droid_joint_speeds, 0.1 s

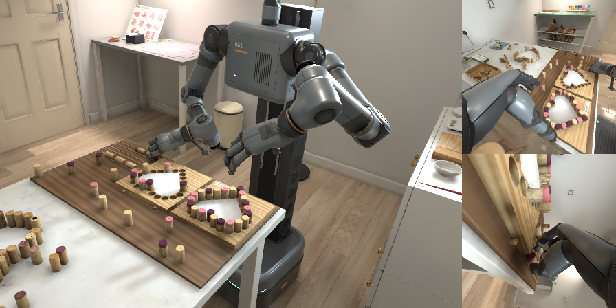R joints 2 31 -59 111 -47 -100 45, 415 -200 38, 11 -76 -64, 99 1 16, 14, tips 17 26 123, 25 68 125, 6 44 75, -13 40 67. L joints 21 60 8 101 99 -97 3, 512 329 282, -36 -36 -86, -82 57 10, 96, tips 17 13 122, 29 -106 123, 6 -107 125, -18 -107 121. Torso joints 630. Base. Camera 1107 771 675, -67 -58 -47, -68 74 6

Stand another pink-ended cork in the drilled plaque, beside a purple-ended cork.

[0.00, -0.01, -0.01, -0.08, 0.00, 0.04, 0.06, 0.90, -0.002, 0.020, 0.000, -0.002, -0.018, 0.000, 0.000, 0.000, 0.000, 0.000, 0.000, 0.000, 0.00, 0.00, 0.00, 0.00, 0.00, 0.00, 0.00, 0.00, 0.000, 0.000, 0.000, 0.000, 0.000, 0.000, 0.000, 0.000, 0.000, 0.000, 0.000, 0.000, 0.000, 0.000, 0.000, 0.00]
